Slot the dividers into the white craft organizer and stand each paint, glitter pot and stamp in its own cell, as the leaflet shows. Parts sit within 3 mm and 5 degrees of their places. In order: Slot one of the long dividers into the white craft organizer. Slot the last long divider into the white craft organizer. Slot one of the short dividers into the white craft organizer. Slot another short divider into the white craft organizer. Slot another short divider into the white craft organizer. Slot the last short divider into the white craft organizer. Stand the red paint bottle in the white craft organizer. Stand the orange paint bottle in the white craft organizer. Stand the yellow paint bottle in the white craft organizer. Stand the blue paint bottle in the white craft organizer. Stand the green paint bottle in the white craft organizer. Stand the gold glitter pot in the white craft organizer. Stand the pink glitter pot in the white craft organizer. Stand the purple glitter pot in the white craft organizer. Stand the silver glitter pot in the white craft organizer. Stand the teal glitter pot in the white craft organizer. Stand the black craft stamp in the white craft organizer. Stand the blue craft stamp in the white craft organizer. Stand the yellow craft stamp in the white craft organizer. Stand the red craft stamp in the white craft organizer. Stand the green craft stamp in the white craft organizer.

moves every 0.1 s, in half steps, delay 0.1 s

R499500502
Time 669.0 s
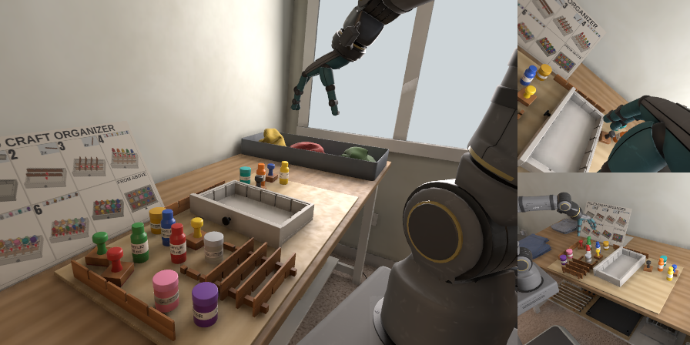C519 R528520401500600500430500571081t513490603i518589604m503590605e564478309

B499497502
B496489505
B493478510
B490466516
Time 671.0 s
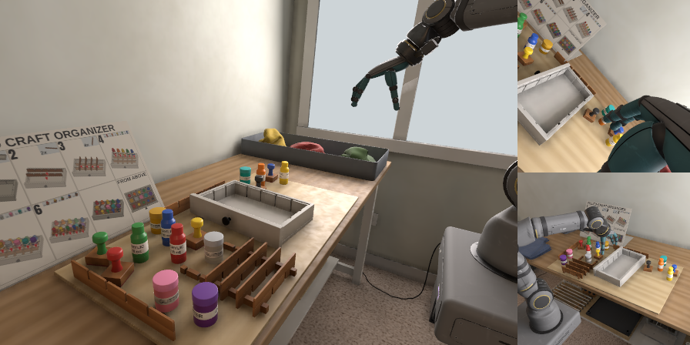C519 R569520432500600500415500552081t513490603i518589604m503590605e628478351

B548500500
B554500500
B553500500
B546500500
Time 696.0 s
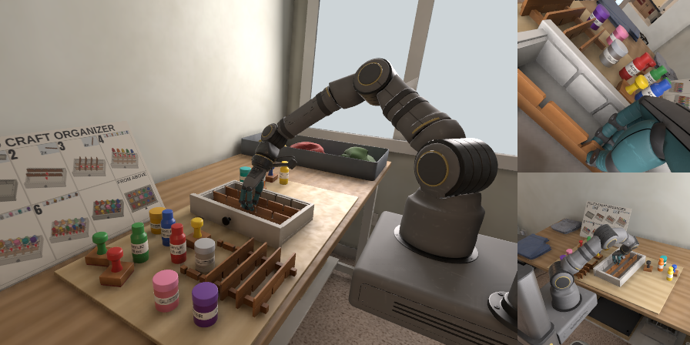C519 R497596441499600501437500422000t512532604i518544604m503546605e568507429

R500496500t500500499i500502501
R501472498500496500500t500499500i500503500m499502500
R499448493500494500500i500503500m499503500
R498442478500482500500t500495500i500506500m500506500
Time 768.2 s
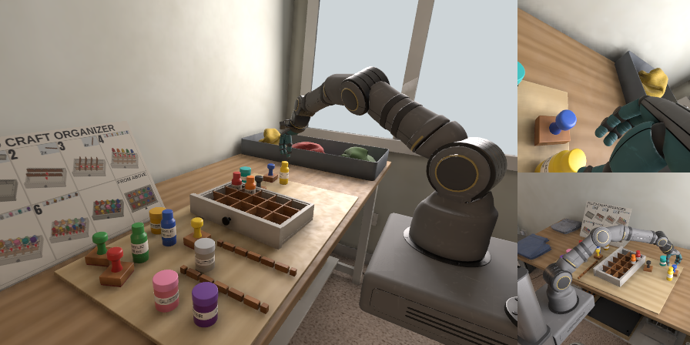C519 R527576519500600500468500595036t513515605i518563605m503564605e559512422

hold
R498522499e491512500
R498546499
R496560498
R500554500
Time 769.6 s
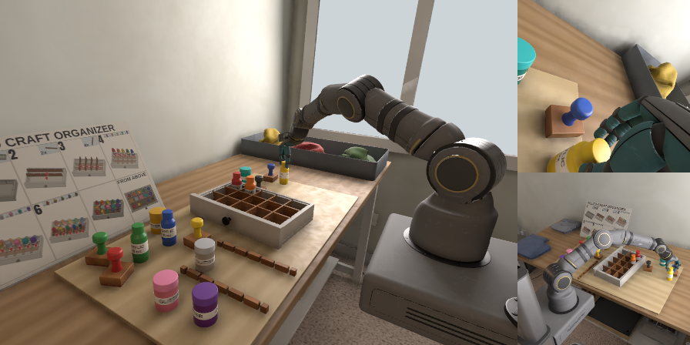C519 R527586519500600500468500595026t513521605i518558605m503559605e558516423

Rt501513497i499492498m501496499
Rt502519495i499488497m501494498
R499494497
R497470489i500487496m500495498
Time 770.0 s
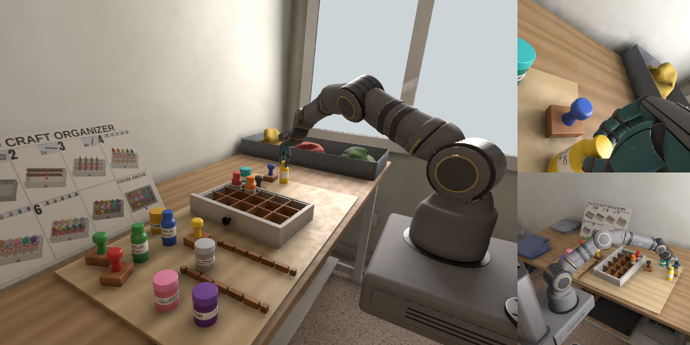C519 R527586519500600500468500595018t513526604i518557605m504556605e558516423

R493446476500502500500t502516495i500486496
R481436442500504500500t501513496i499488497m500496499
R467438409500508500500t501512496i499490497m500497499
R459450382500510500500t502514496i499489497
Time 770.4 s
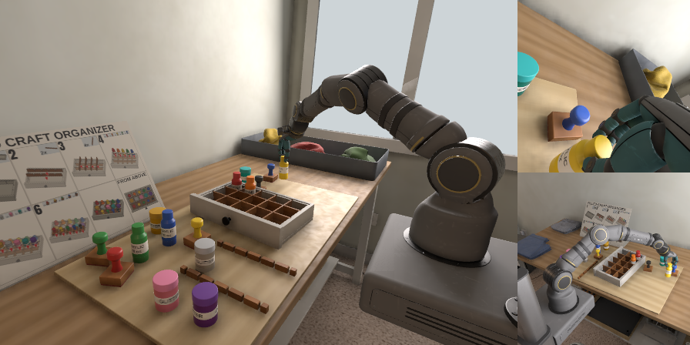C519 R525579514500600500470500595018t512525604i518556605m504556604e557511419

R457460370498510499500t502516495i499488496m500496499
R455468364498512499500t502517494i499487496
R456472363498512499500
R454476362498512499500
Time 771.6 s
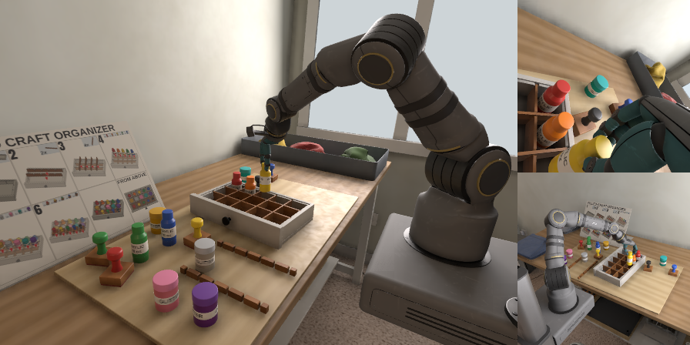C519 R506571460500600501485499599018t512526604i518556605m503556605e548495371

R501500498
hold
hold
R501510498505500503500
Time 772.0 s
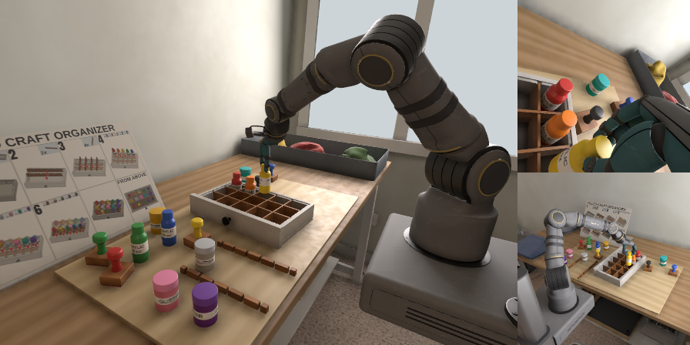C519 R506571459500600500485500599018t512526604i518556605m503556605e548495370

R503522495508500507500
R504542493
R504554497
R503558499
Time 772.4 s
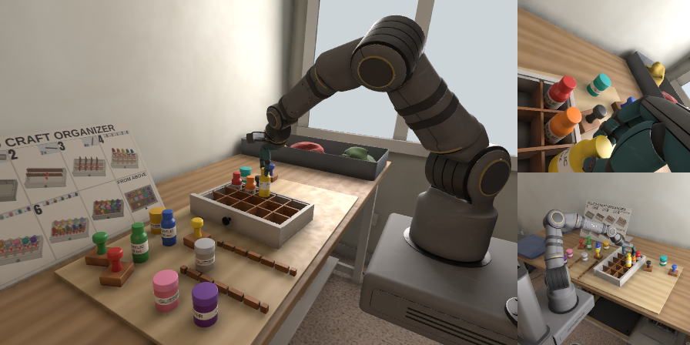C519 R506575458498600503485497599018t512526604i518556605m503556605e548496369

R502550501
R500536500
R502522501
hold
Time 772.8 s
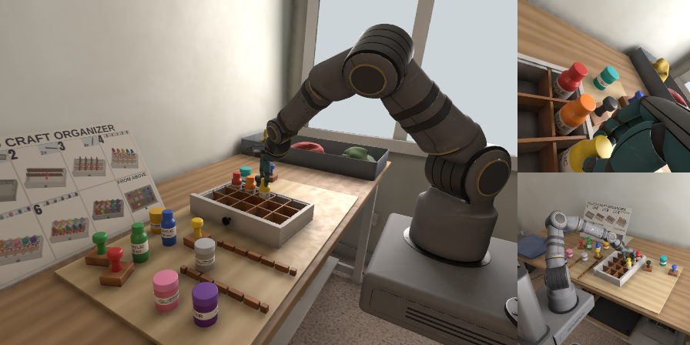C519 R506583458497600503486496599018t512526604i518556605m503556605e545498370

Rt503516495
hold
hold
R499500502t501508497i500493498m500498499
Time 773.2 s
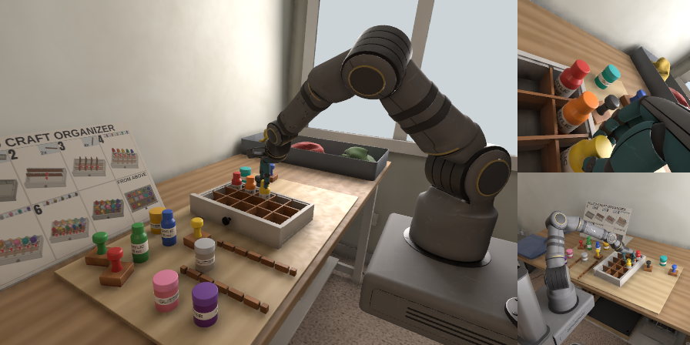C519 R506584458497600503486496599018t513525604i518556605m503556605e545499371

R499500502500498500500t499500500i500500501m500501500
Rt500499500i500501500
Rt500499500i500502500m500502500
R502500501500498500500t500499500i500502499m500502500
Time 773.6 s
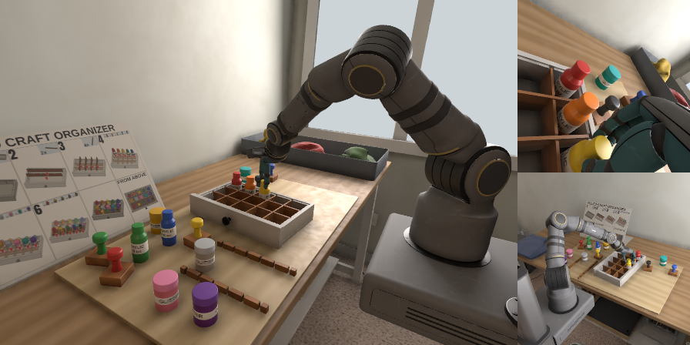C519 R506584458497600504485496599021t512523604i518558606m503557605e545499371

R500494500t500498500i500503500m500503500
R496468495500498500500t500492500i500506500m500506500
R484440487500496500500i500504500
R456434463500484500500
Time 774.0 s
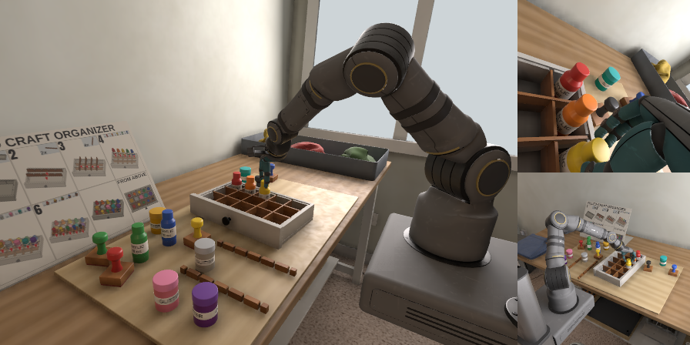C519 R506582458497600504484496599030t512519604i518562605m503561605e545498371

R427444438498470499500
R402464417498460499500
R391480407499454497500
R387492402499452497500
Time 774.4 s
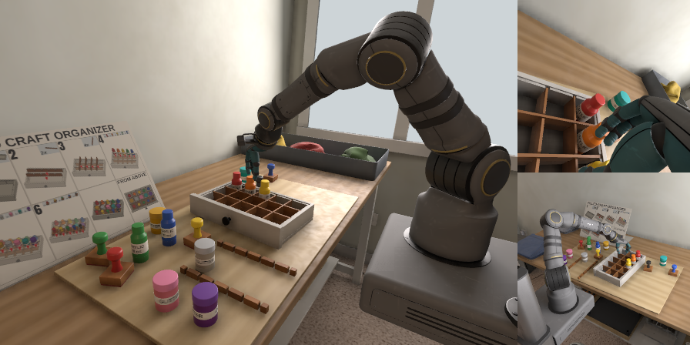C519 R495573448497600503469496595036t512515604i518563605m503564605e549495366

R386500400498452499500
R385504401498452499500
R387508402496452498500
R387508402496452498500
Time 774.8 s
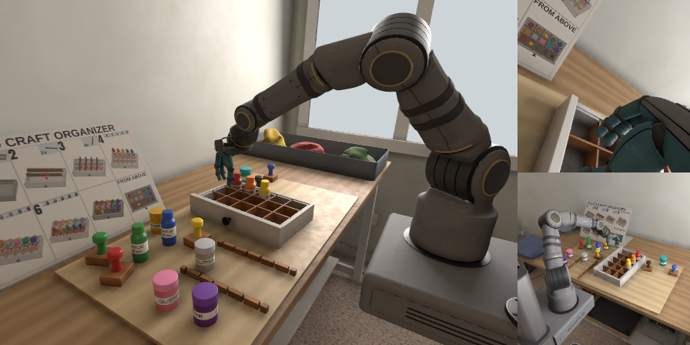C519 R476573432498600502445498583036t512515604i518563605m503564605e549495365

R387508402498452499500
R389508403498452499500e469536506
R392508405498454499500
R410508419498460499500
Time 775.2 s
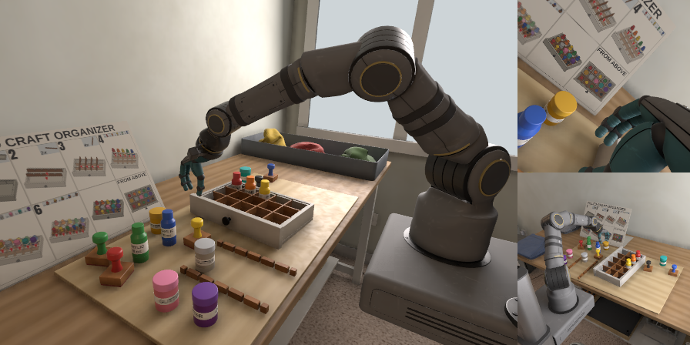C519 R458575417500600501425499566036t512515604i518563605m503564605e545499366

R430506440498470499500
R458504464499482502500
R479502484499490502500
R492500493
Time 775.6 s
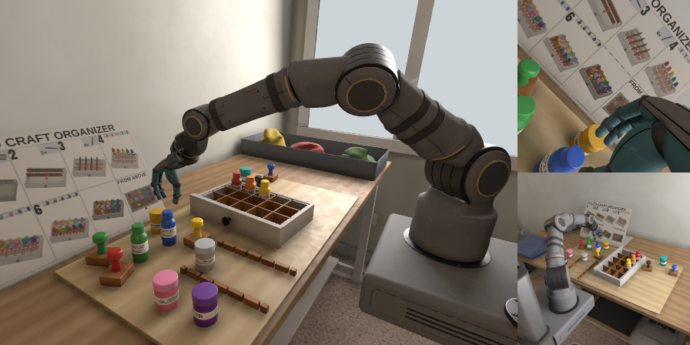C519 R447576407500600500415500553036t512515604i518563605m503564605e540505367

hold
hold
hold
R501522503
R503544504
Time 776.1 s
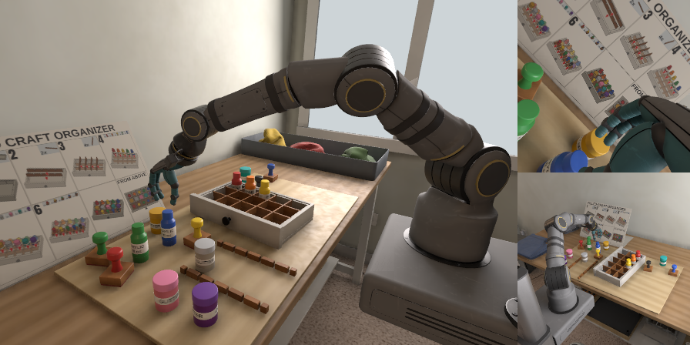C519 R447576406500600500415500552036t512515604i518563605m503564605e540506367

R503558504
R503554504
R501536503
hold
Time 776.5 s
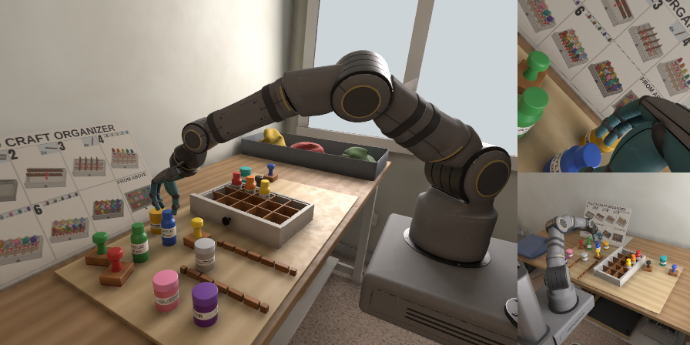C519 R447583407500600500415500552036t512515604i518563605m503564605e538508368

hold
hold
hold
Rt501503500i500497500m500498500
Rt501508500i500492500m500493500
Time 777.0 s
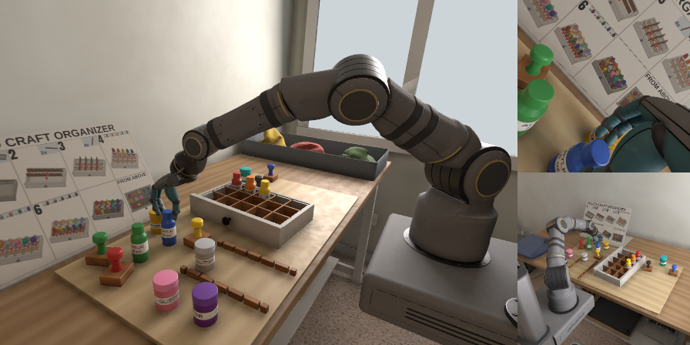C519 R447586407500600500415500552036t512515604i518563605m503564605e538509368

Rt500511500i500489500m500489500
Rt500504499i500498499m500499500
Rt501510497i500494498m500498499
Rt502516495i499490497m501497499
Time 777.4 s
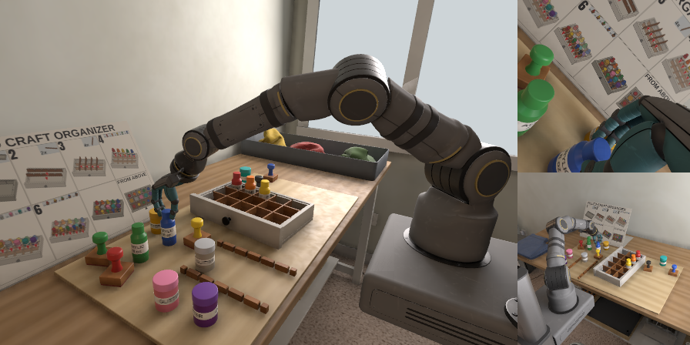C519 R447586407500600500415500552022t512522604i518556605m503557605e538509368

R502494501t502516496i499488497m501495499
R504466502
R507434504500496500500t502515495i499487496m500495498
R525404513500484500500
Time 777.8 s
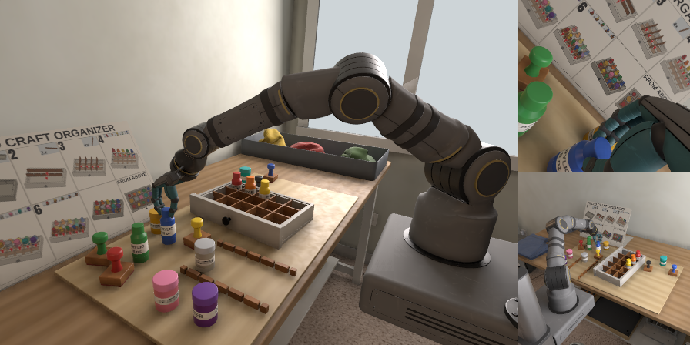C519 R447583407500600500415500552018t513525604i518556605m504556605e538509368

R547392523500472500500t502516495
R576400537500462500500
R601418545500458500500
R619442553500454500500
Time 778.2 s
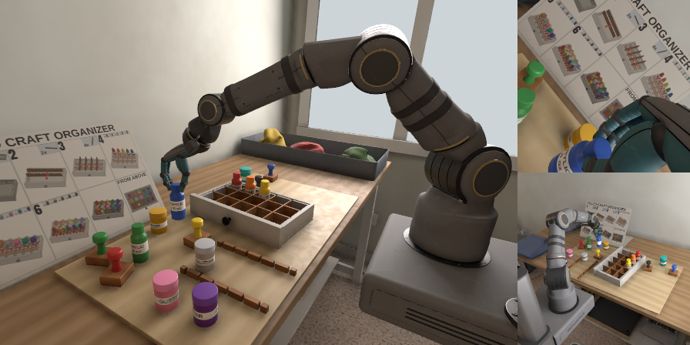C519 R454568410500600500408500539018t513525604i517555605m503555604e546497372

R629462556500454500500
R633480556500454500500
R635494557500454500500
R634504559499454497500
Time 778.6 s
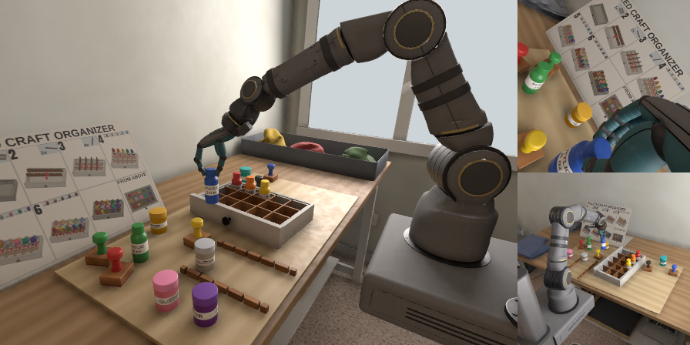C519 R475562419499600500401499515018t513525604i517555605m503555604e563485383

R634510559498454499500
R633514561498454499500
R634516559500454500500
R634518559500456500500
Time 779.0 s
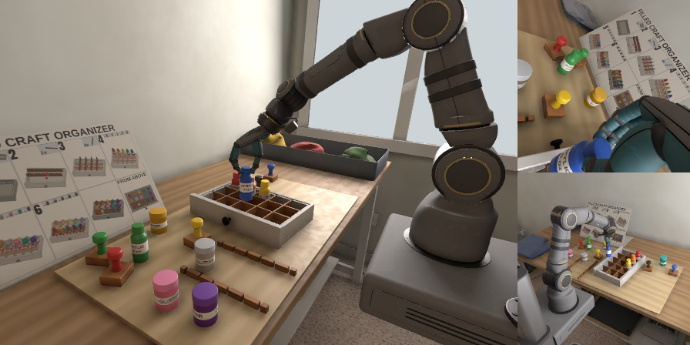C519 R496564428500600500400500490018t513525604i517555605m503555604e574481389

R634520559498456499500e514500524
R631522560498456499500
R624524556498458499500
R604526547498464499500
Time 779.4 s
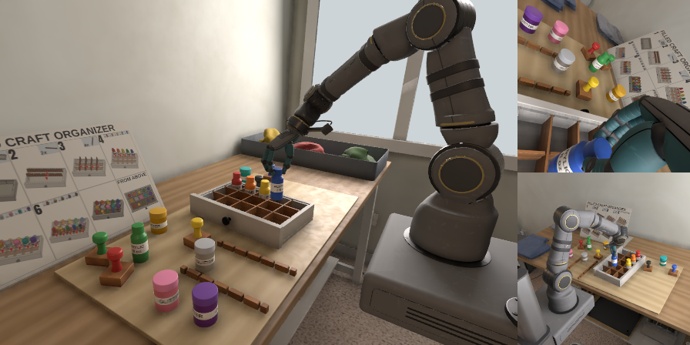C519 R517567437500600501406500467018t513525604i517555605m503555604e578480392

R578526536498472499500
R548520521
hold
hold
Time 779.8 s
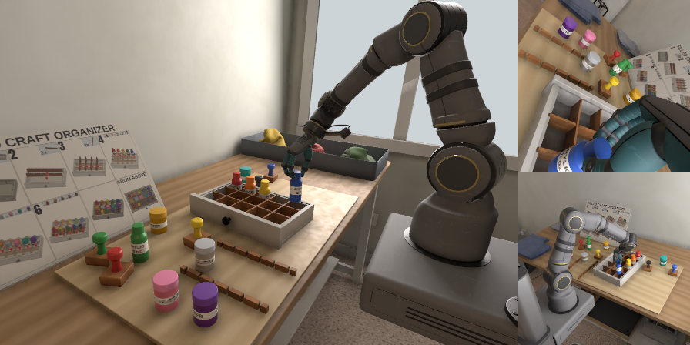C519 R529571443500600500412500453018t513525604i517555605m503555604e577482397

R504500502
hold
hold
R502512501499498502500
R503524499496498503500
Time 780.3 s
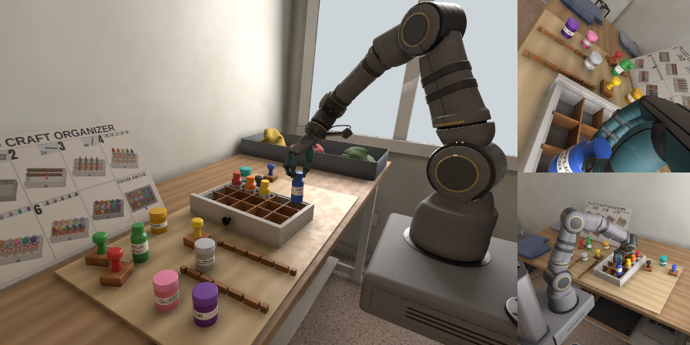C519 R530571443500600500412500453018t513525604i517555605m503555604e577482398

R503544499
R501556498498500504500
R501556498
R501548498
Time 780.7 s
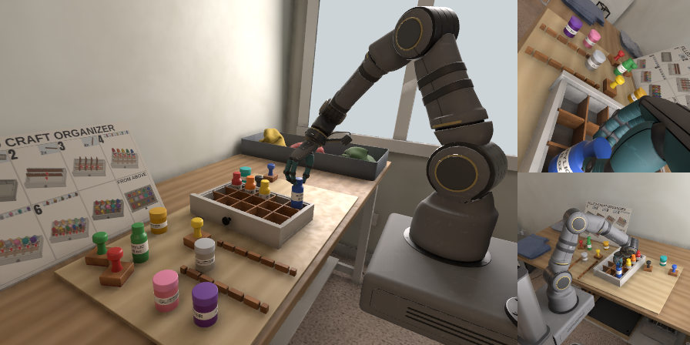C519 R530577443499600498412498452018t513525604i517555605m503555604e576484401

R500534500
R500520500
hold
hold
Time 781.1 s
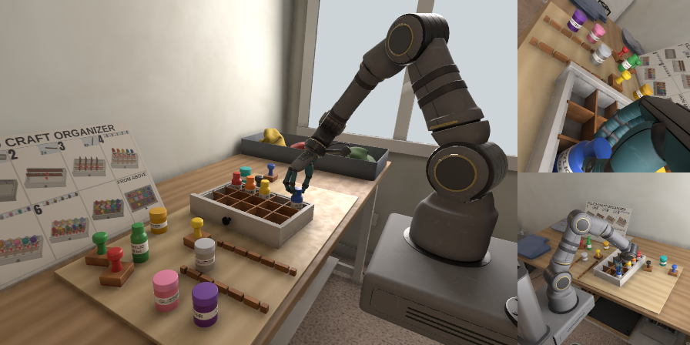C519 R530583443498600498412497452018t513525604i517555605m503555604e574486404

hold
Rt501515495i500488496
hold
hold
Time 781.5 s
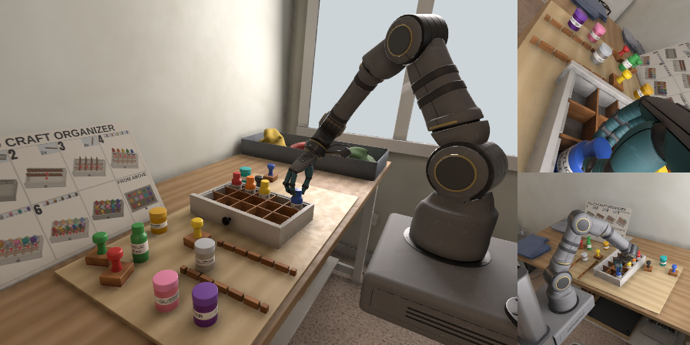C519 R530584443498600498412497452018t513525604i518555605m503555604e574486404

R499500502t501508498i500494498m500498499
R499500502500502500500t501500500i499500500m500499500
Rt500499500i499501500m500501500
Rt500499500i499502500m500502500
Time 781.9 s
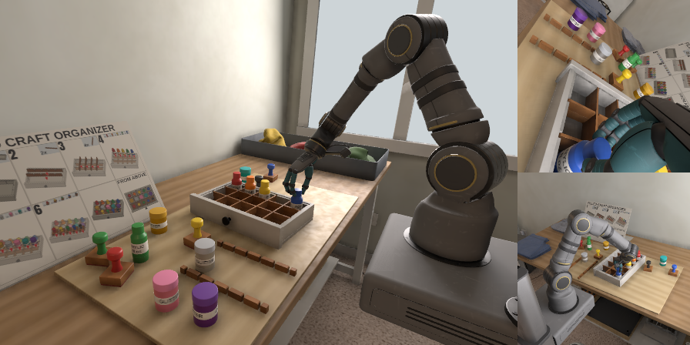C519 R530584443498600498412497453020t513523604i518556605m503556604e574486404

R500498500500502500500t500499500i500502500m500503500
R500494500t500498500i500503500m500503500
R495470497t500493500i500506500m500506500
R484446491498498499500i500505500
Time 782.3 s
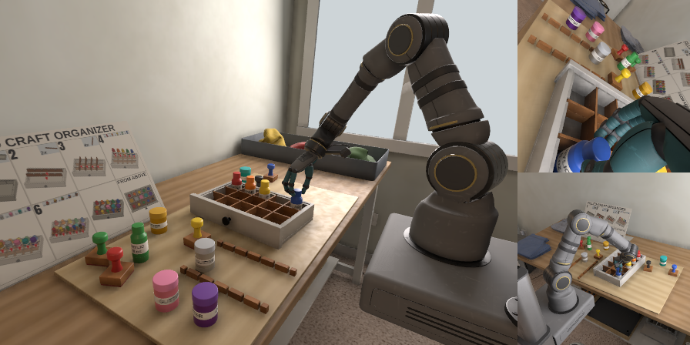C519 R530583443498600498411497454025t513522604i517559605m503559604e574486404

R453438473500504500500
R420446454501510498500
R394464440501516498500m500500501
R382478432500518500500t500499500m500500501
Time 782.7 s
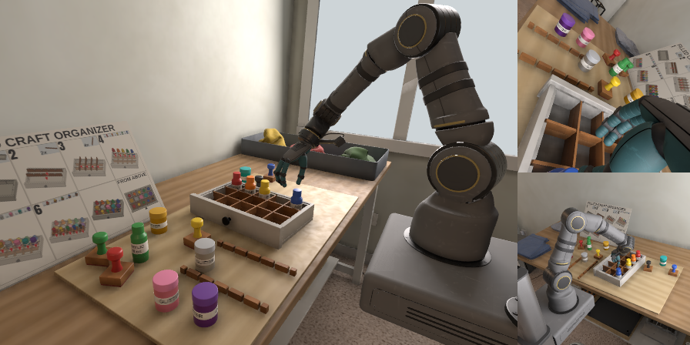C519 R522574438498600499410498456035t513516604i518564605m503563604e576483398

R377488429500520500500
R377494429500520500500
R375498428500520500500
R375500428500520500500
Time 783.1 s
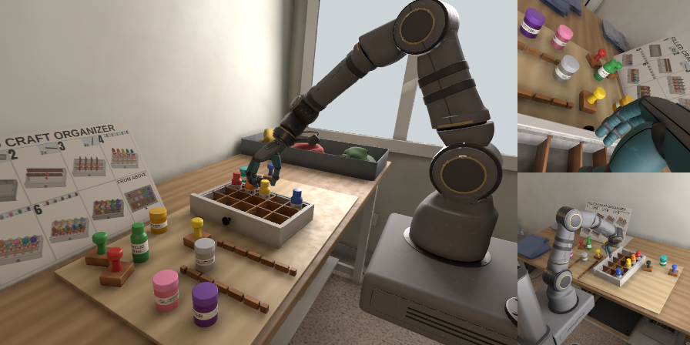C519 R503572427499600499406499466036t513515604i518564605m503564605e573482394

R375504428500520500500
R375506428502520501500
R375508428502520501500
R375508428502520501500
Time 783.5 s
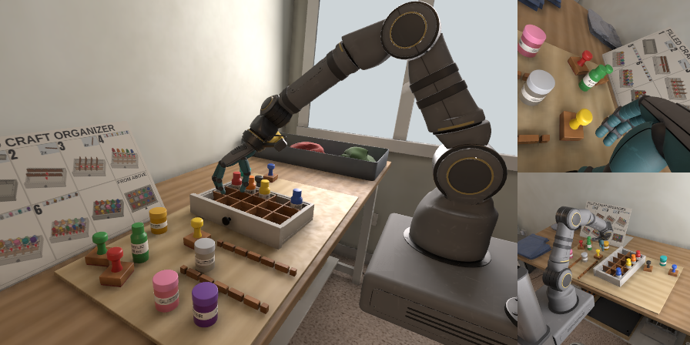C519 R483573416500600499403500476036t513515604i518564605m503564605e565485391

R375506428500520500500
R375506428500520500500e424546452
R376508431502520501500
R376508431502520501500
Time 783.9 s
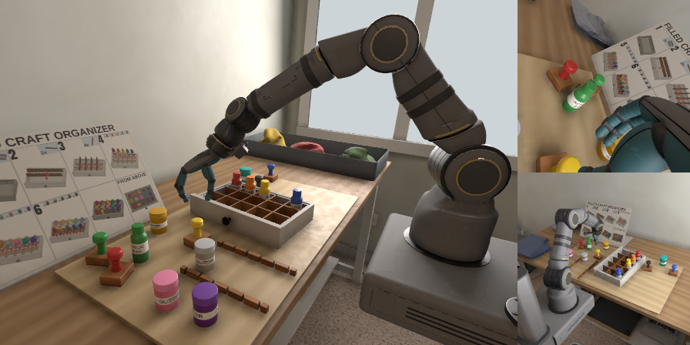C519 R463574404500600499401500487036t513515604i518564605m503564605e554491386

R378508432502520501500
R383508434502520501500
R402506445502516501500
R425506457502512501500
